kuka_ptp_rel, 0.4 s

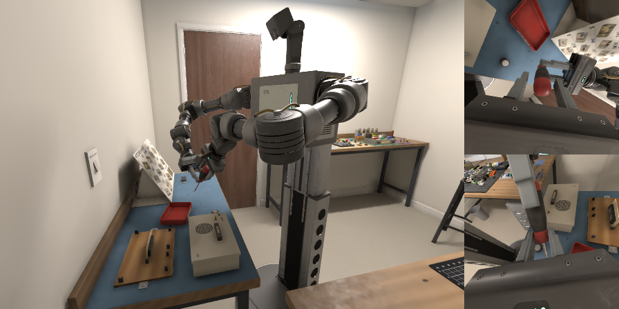R joints 73 54 -105 113 -23 18 -129, 423 -144 177, -6 84 -54, 100 7 0, 26. L joints 77 14 -90 113 -50 -18 1, 420 -97 224, 4 -65 -76, 5 -75 66, 52. Torso joints 887. Base. Camera 762 638 518, -52 -81 -27, -84 54 0

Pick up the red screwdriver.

R: PTP_REL {A1 -0.01, A2 0.03, A3 -0.01, A4 -0.04, A5 0.01, A6 0.06, A7 -0.03}
R: GRIP(0.3)
L: PTP_REL {A1 -0.85, A2 -1.04, A3 -0.42, A4 -1.51, A5 0.59, A6 -0.45, A7 -1.05}
